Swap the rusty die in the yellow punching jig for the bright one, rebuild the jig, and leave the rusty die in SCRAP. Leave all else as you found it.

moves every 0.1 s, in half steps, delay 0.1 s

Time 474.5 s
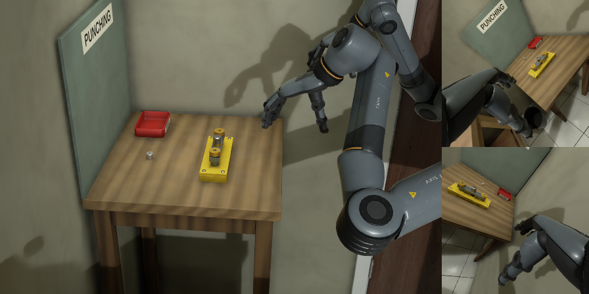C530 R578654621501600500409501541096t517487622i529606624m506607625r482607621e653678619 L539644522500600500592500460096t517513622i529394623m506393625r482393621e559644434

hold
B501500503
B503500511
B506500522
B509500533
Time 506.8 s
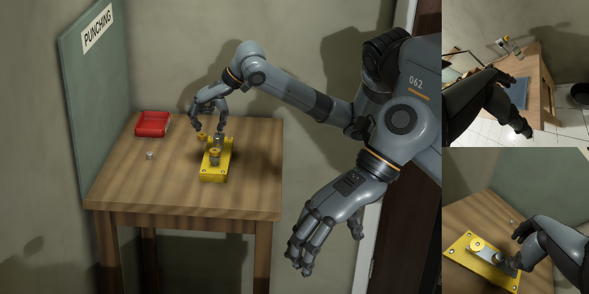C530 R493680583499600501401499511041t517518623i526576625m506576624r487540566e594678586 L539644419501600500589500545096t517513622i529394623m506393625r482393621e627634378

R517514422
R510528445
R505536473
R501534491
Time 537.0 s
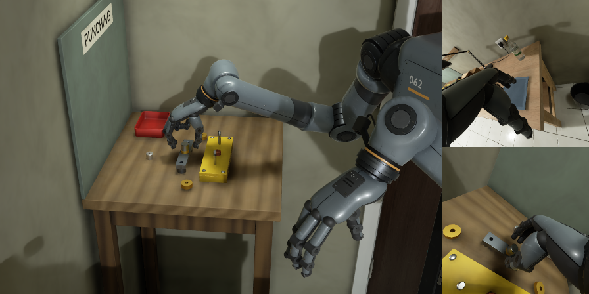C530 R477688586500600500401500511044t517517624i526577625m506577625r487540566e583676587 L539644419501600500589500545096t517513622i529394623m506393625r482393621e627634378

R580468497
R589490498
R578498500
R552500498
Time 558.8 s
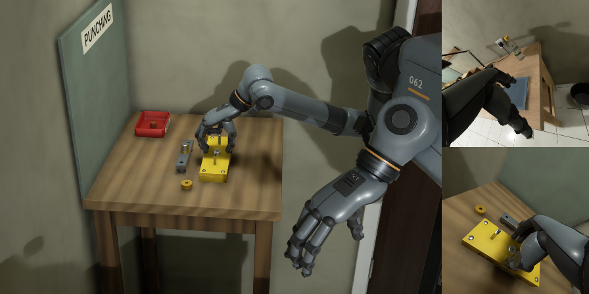C530 R497693584500600500401500511045t517516624i526577625m506578625r487540566e604679582 L539644419501600500589500545096t517513622i529394623m506393625r482393621e627634378

R500458500i500501500
R500474500
hold
hold
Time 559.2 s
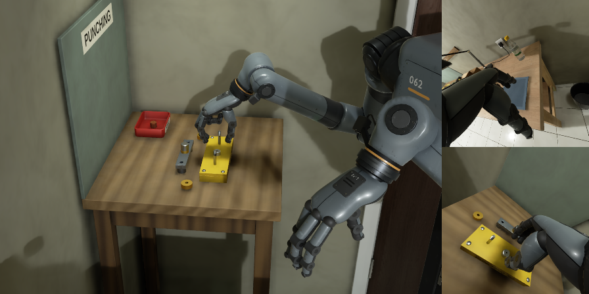C530 R497686584500600500401500511043t517517624i526577625m506577625r487540566e601678584 L539644419500600500589500545096t517513622i529394623m506393625r482393621e627634378

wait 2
R480498503
R460496506
R443496506
R432498507
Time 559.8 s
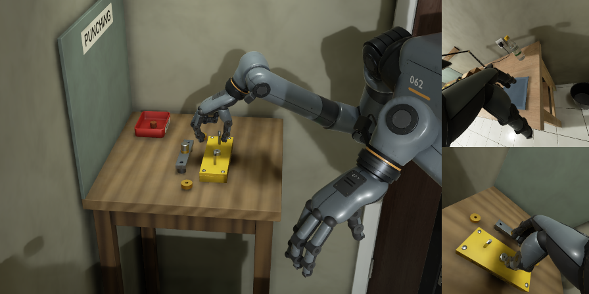C530 R491686585500600499401500511044t517517624i526577625m506577625r487540566e593678586 L540644419500600500589500545096t517513622i529394623m506393625r482393621e627634378

R432498507
R441498506503500501500
R455502505
R467504503
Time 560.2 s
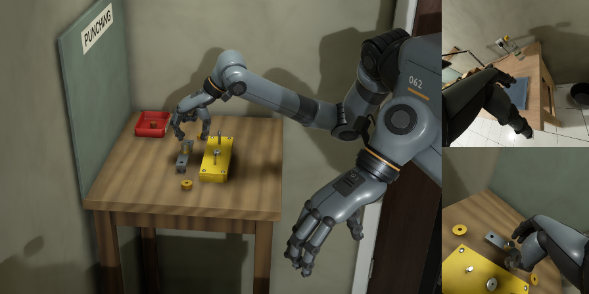C530 R479686586501600500401501511044t517517624i526577625m506577625r487540566e583676587 L539644419500600500589500545096t517513622i529394623m506393625r482393621e627634378

R484504502
hold
R500500500
hold
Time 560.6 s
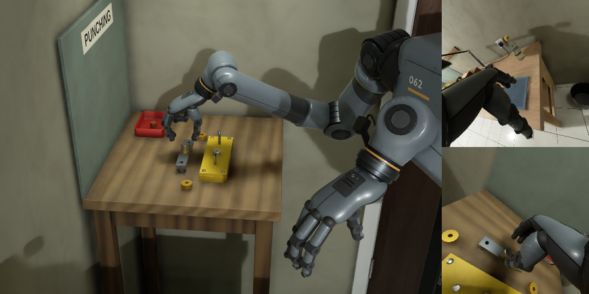C530 R474687587500600500401500511044t517517624i526577625m506577625r487540566e579676587 L539644419501600500589500545096t517513622i529394623m506393625r482393621e627634378

hold
hold
R502516499
R502532499
R502542499
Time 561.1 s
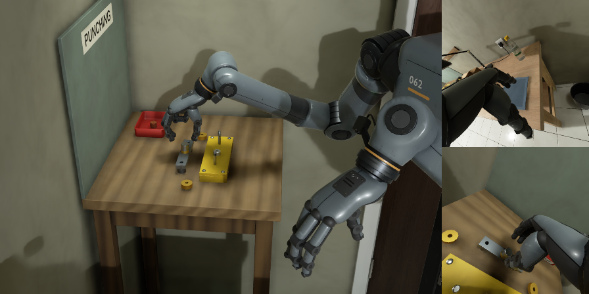C530 R474689587500600500401500511044t517517624i526577625m506577625r487540566e580677586 L539644419501600500589500545096t517513622i529394623m506393625r482393621e627634378

R500544500500502500500
R500540500
R499530498
R502516499
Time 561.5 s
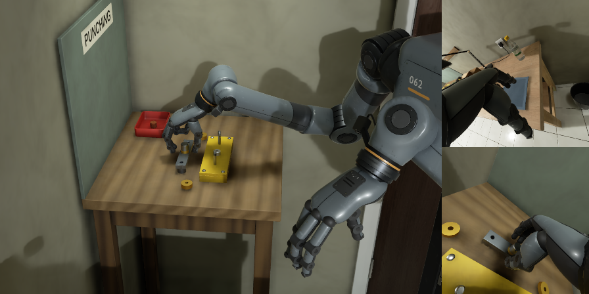C530 R474698587500600500401500512044t517517624i526577625m506577625r487540566e583678584 L539644419501600500589500545096t517513622i529394623m506393625r482393621e627634378

hold
R500500500
hold
Rt500503500i500497500m500497500
Rt500505500i500495500m500495500
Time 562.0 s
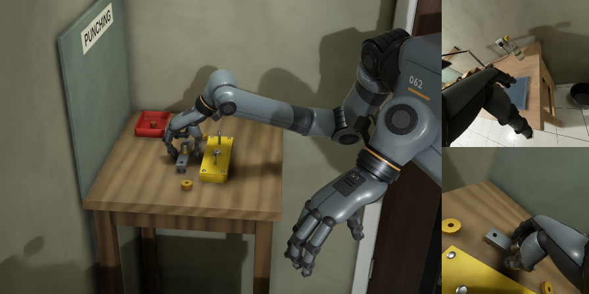C530 R474699587500600500401500512043t517517624i526577625m506577625r487540566e583678584 L539644419501600500589500545096t517513622i529394623m506393625r482393621e627634378

Rt500505500m500495500
Rt500505500i500496500m500495500
Rt500504500i500496500m500495500
Rt500504500i500496500m500495500
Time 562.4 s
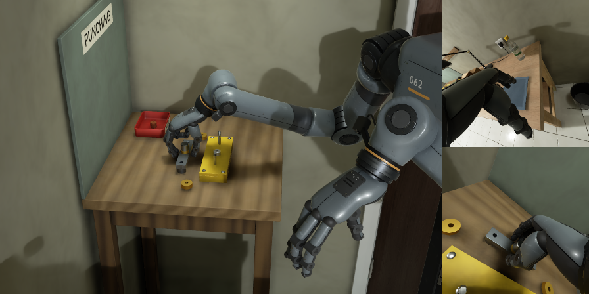C530 R474699587500600500401500512031t517523624i526571625m506570625r487540566e583678584 L539644419501600500589500545096t517513622i529394623m506393625r482393621e627634378

Rt500505500i500496500m500495500
Rt500499500i500496500m500495500
Rt500499500i500496500m500499500
Ri500495500
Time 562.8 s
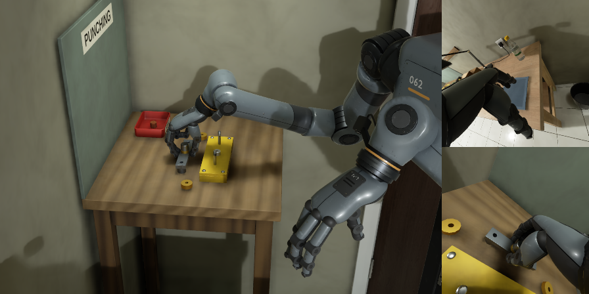C530 R474699586500600500401500512026t517524624i525567625m506566625r487540566e583678584 L539644419500600500589500545096t517513622i529394623m506393625r482393621e627634378

Rt500507499i500499500m500497499
Rt501515497i500496499m500493498r500500498
Rt502522494i499492497m500490496r500500497
Rt502522494i499491497m500489496r500500497
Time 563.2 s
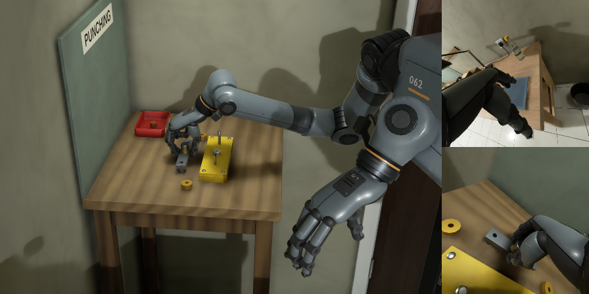C530 R474699586500600500401500512023t517526624i525565625m506565625r487540565e583678584 L540644419500600500589500545096t517513622i529394623m506393625r482393621e627634378

Rt502522494i499490497m500488496r500500497
Rr500500497
Rt502522493r500500497
Rm500488495r500500497
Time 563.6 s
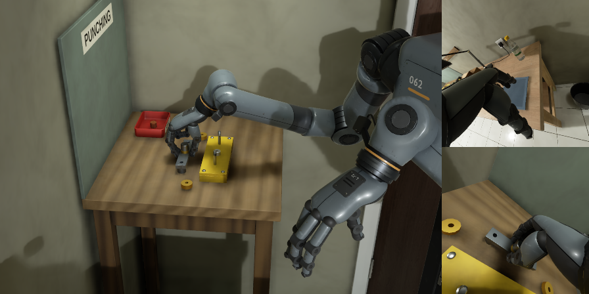C530 R474699586500600500401500512023t517526624i525565624m506565625r487540561e583678584 L539644419501600500589500545096t517513622i529394623m506393625r482393621e627634378

hold
R500496500r500501498
R500474500
R500448500
R500420500r500501498
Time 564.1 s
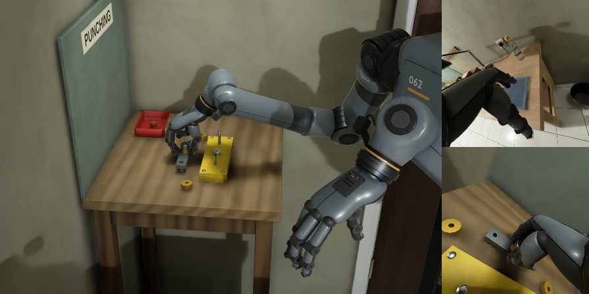C530 R474696587500600500401500512022t517526624i525565625m506565625r487541558e582677585 L539644419501600500589500545096t517513622i529394623m506393625r482393621e627634378

R506402500
R537410495
R569434492
R586464491
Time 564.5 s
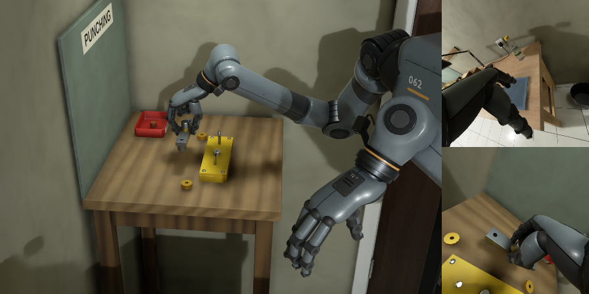C530 R479679586500600500401500512022t517526624i525565625m506565625r487542556e582676588 L539644419501600500589500545096t517513622i529394623m506393625r482393621e627634378

R582486492
R564502494497498499500e561504499
R543506495
R522508496
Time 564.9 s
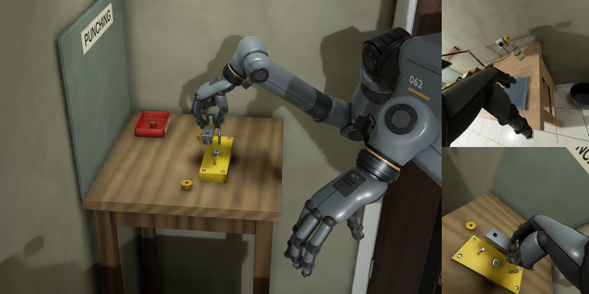C530 R494676584500600500401500512022t517526624i525565625m506565625r487542556e592677587 L540644419501600500589500545096t517513622i529394623m506393625r482393621e627634378

R508508497
R502508499
R502504499
R502502499
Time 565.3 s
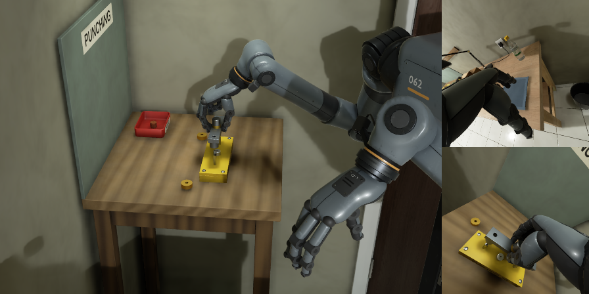C530 R496679584500600500401500511022t517526624i525565625m506565625r487542556e597677586 L539644419501600500589500545096t517513622i529394623m506393625r482393621e627634378

hold
R500498500
hold
hold
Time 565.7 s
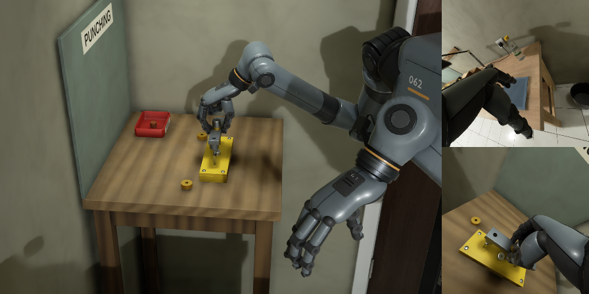C530 R496680584500600499401500511022t517526624i525565625m506565625r487542556e597677586 L539644419501600500589500545096t517513622i529394623m506393625r482393621e627634378

R502496499
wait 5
R502494499
hold
hold
hold
R502496499
R504498501500498500500
R504502501
R502508499
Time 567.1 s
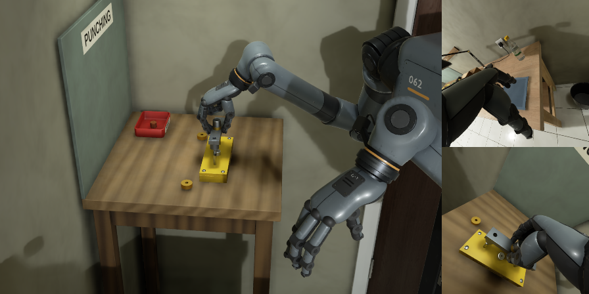C530 R497680584500600499401500510022t517526624i525565625m506565625r487542556e598677586 L539644419501600500589500545096t517513622i529394623m506393625r482393621e627634378

R502510499
R502508499
R502504499
Rt503522494i499489497r500501500
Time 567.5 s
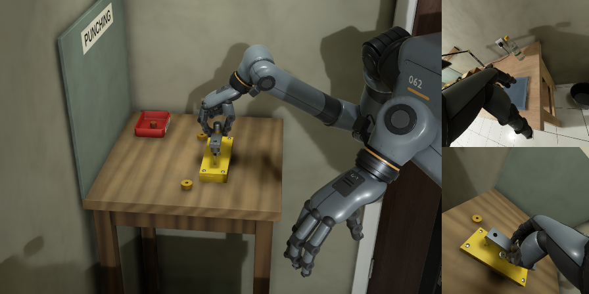C530 R497682584500600499401500510022t517526624i525565625m506565625r487542556e599678585 L539644419501600500589500545096t517513622i529394623m506393625r482393621e627634378

hold
hold
R499502498
R499512498
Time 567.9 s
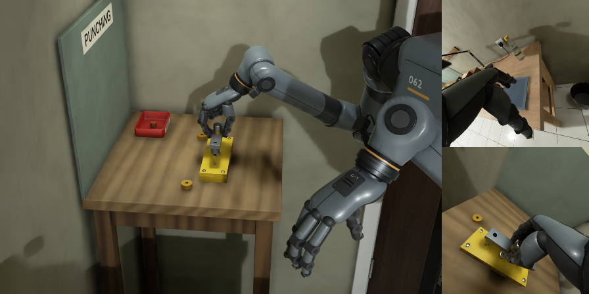C530 R497683584500600499401500510022t517526624i525565625m506565625r486543556e599678585 L539644419501600500589500545096t517513622i529394623m506393625r482393621e627634378

R500518500
R502522499
R502522499
R502520499
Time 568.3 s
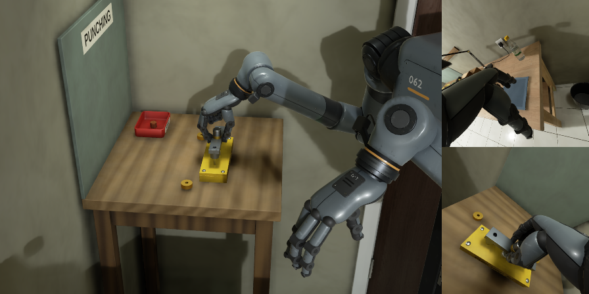C530 R497688584500600499401500510022t517526624i525565625m506565625r486543556e601678584 L539644419501600500589500545096t517513622i529394623m506393625r482393621e627634378

R502516499
R502512499
R500506500
hold
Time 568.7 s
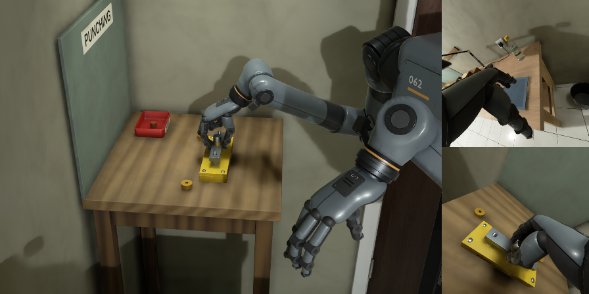C530 R497692584500600499401500510022t517526624i525565625m506565625r486543556e603678583 L539644419501600500589500545096t517513622i529394623m506393625r482393621e627634378

R502498499
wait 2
R502502499t501511497i500495498m500494498
Rt500499500i500499500m500499500
Ri500501500m500501500
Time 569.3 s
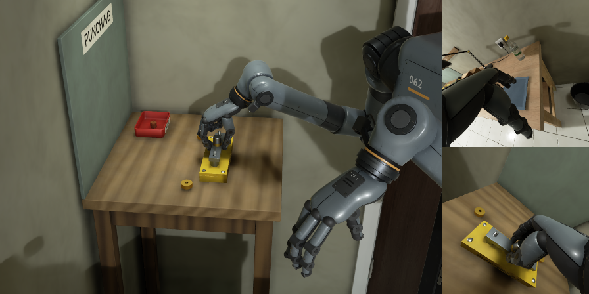C530 R497692584500600500401500510024t517525624i525566625m506565625r486543556e603679583 L539644419501600500589500545096t517513622i529394623m506393625r482393621e627634378

Rt500499500i500501500m500501500
Rt500498500i500502500m500502500
R500500500t500497500i500503500m500503500
Rt500496500i501505500m500506499r500499504
Rt500498500r500497506
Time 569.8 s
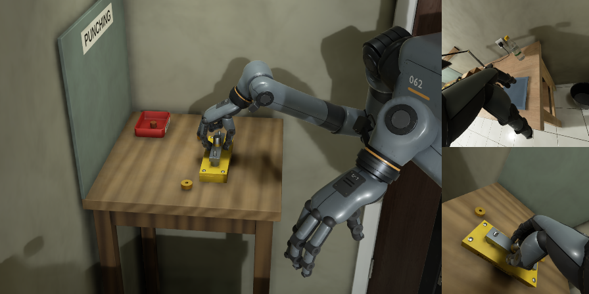C530 R497692584500600499401500510032t517521624i526570625m506570625r486543557e603679583 L539644419501600500589500545096t517513622i529394623m506393625r482393621e627634378

Rm500502500r500498507
Rt500501500r500499505
Rr500500504
hold
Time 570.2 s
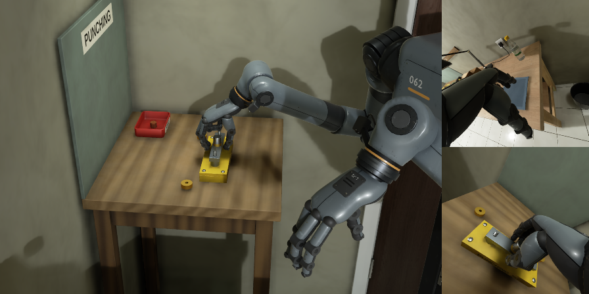C530 R497692584500600499401500510034t517521624i526572625m506572625r487540565e603679583 L539644419501600500589500545096t517513622i529394623m506393625r482393621e627634378

Rr500500502
hold
R500486500
R500464500
R494446489501490502500
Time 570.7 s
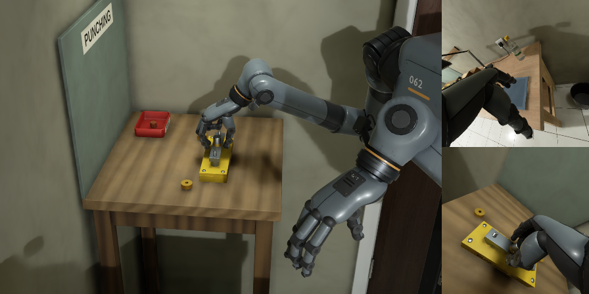C530 R497690584500600500401500510034t517521624i526572625m506572625r487540567e602678583 L539644419501600500589500545096t517513622i529394623m506393625r482393621e627634378

R481436471500472500500
R463446445502452499500
R448472421502436499500
R440496409500424500500
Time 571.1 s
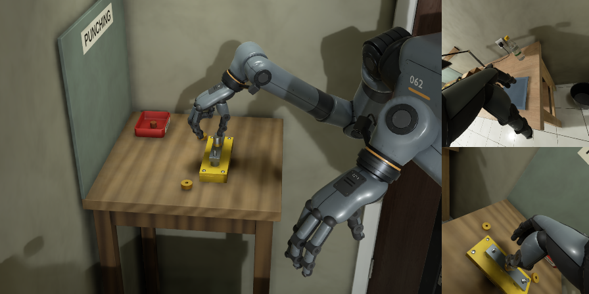C530 R491678575500600501401500484034t517521624i526572625m506572625r487540567e593676588 L540644419500600500589500545096t517513622i529394623m506393625r482393621e627634378

R439506405500416500500
R448524419500416500500
R466548446498416501500e439484496
R482560473498418501500e454488495
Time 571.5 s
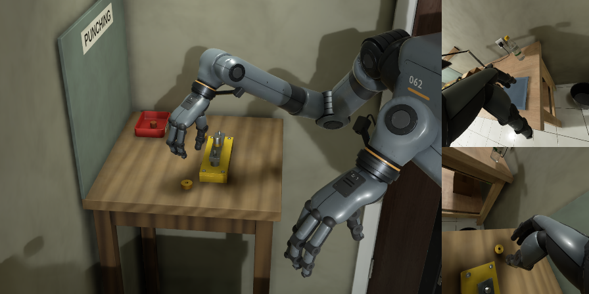C530 R478683556500600501436501423034t517521624i526572625m506572625r487540567e571670592 L539644419500600500589500545096t517513622i529394623m506393625r482393621e627634378

R494554489498424501500
R499534498498444501500
R501514502500474500500
R501502502500494500500
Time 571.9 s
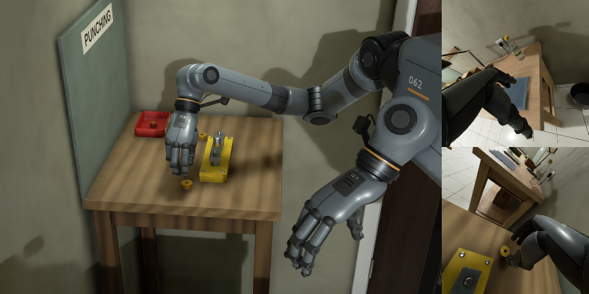C530 R477691555500600500472500404034t517521624i526572625m506572625r487540567e565667592 L539644419501600500589500545096t517513622i529394623m506393625r482393621e627634378

hold
hold
R500502500
hold
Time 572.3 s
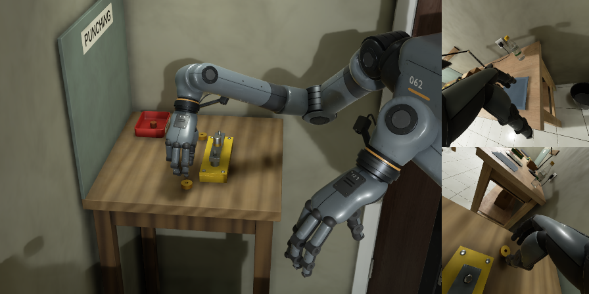C530 R477691555500600500472500404034t517521624i526572625m506572625r487540567e565667592 L539644419500600500589500545096t517513622i529394623m506393625r482393621e627634378

hold
hold
R501514496
R501530491
R502540493
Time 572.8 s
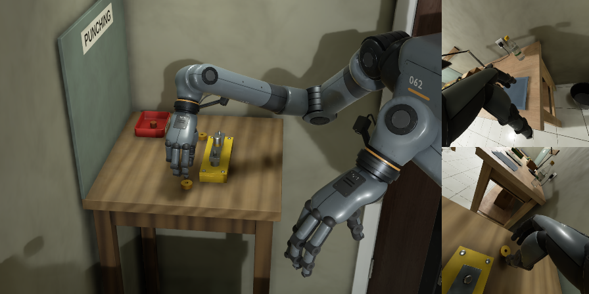C530 R477692554500600500471500404034t517521624i526572625m506572625r487540567e565668592 L539644419500600500589500545096t517513622i529394623m506393625r482393621e627634378

R501540496
R499536498
R500528500
R500514500
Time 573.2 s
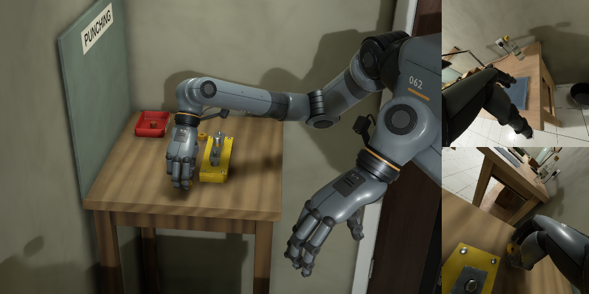C530 R477702553500600500471500404034t517521624i526572625m506572625r487540567e567670590 L539644419500600500589500545096t517513622i529394623m506393625r482393621e627634378

hold
hold
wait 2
Rt499504500i500497500m500496500
Rt500506500i499494500m500494500
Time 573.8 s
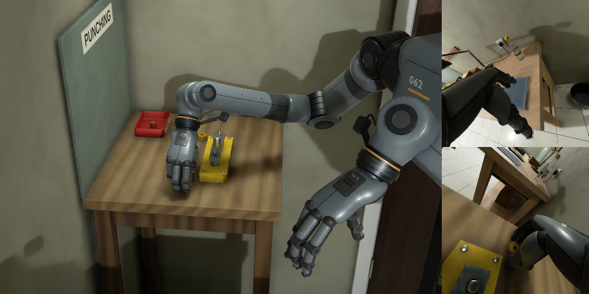C530 R477703553500600500471500404034t517521624i526572625m506572625r487540567e567670590 L539644419500600500589500545096t517513622i529394623m506393625r482393621e627634378

Rt500506500m500494500
Rt500506500i499494500m500495500
Rt501511497i500494499m500494498r500500499
Rt503531488i499485495m500486493r500500497
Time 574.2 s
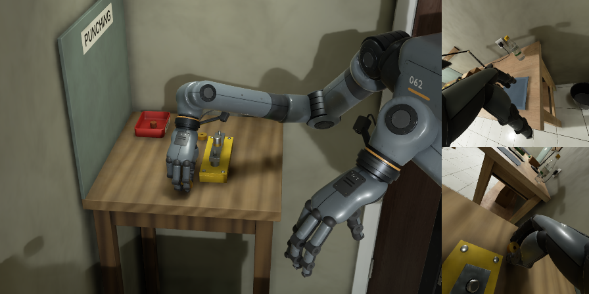C530 R477702553500600500471500404023t517526624i525566625m506565625r487540567e567670590 L540644419500600500589500545096t517513622i529394623m506393625r482393621e627634378

Rt506543478i498479491m500480489
Rt504536484i499482493m500483492r500500497
Rt504532487i499483494m500484493r500500497
Rt504529488i499485494m500485493r500500497
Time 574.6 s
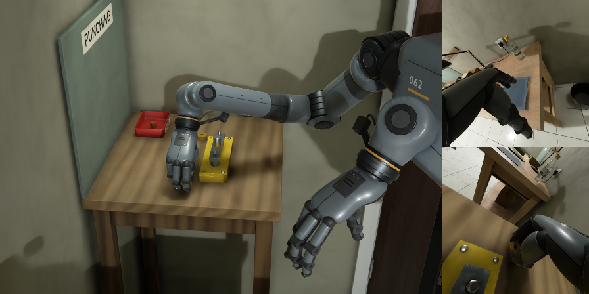C530 R477703553500600500471500404019t516530623i525565624m506565624r487540563e567670590 L539644419501600500589500545096t517513622i529394623m506393625r482393621e627634378

Rt503524491i499488496m500488495r500500497
Rt503519493i499491497m500491496r500500497
Rt502516495i499492498m500492497
R500490500t502515496r500501498
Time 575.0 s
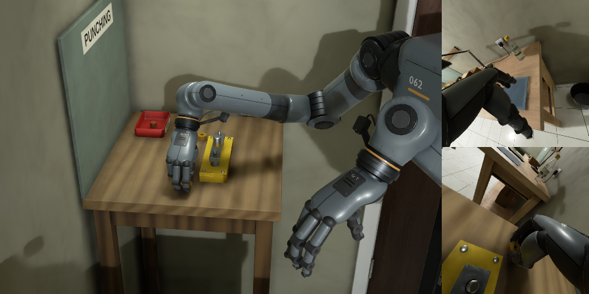C530 R477703553500600500471500404020t517529623i525565624m506565624r487540559e567670590 L539644419501600500589500545096t517513622i529394623m506393625r482393621e627634378

R500470500t503521493i499489496m500489495r500501498
R500446500t503524492i499488496m500488495
R500430500t504527490i499487496m500487494r500501499
R509422507t504530488i499485495m500485494
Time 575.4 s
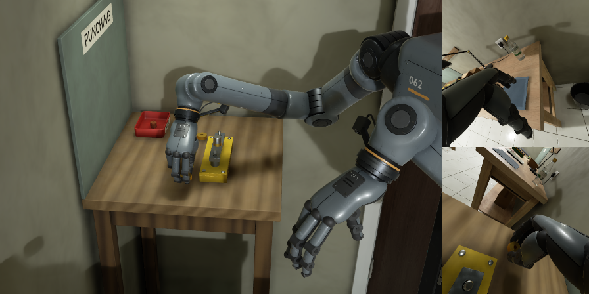C530 R477693553500600500471500404019t517529623i525565624m506565624r487542557e565668591 L539644419501600500589500545096t517513622i529394623m506393625r482393621e627634378

R522418520t504531487i499484495m500485493r500501499
R539438537
R555470555
R560492561t504529488e557508518
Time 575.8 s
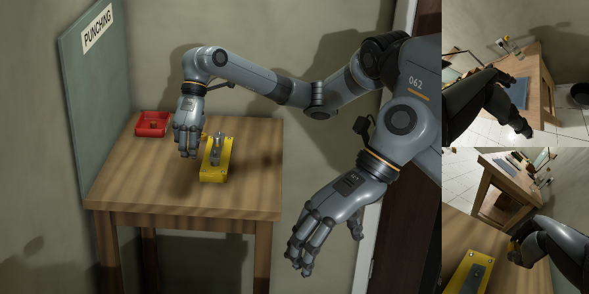C530 R484680559500600500471500404019t517530623i525565624m506565624r486543556e566665595 L539644419501600500589500545096t517513622i529394623m506393625r482393621e627634378

R554500555t504527489i499485495m500485494
R543506542t504526490i499486495m500486494
R530508530t503524491m500487495
R517510517t503523492i499487496m500488495
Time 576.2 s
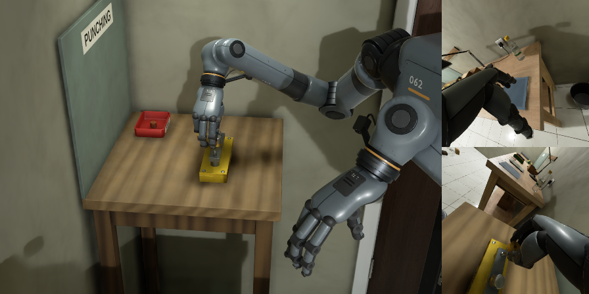C530 R495680570500600500471500404019t517530623i525565624m506565624r486543556e578667598 L539644419501600500589500545096t517513622i529394623m506393625r482393621e627634378

R507512508
R503510501
R500508500
R500506500
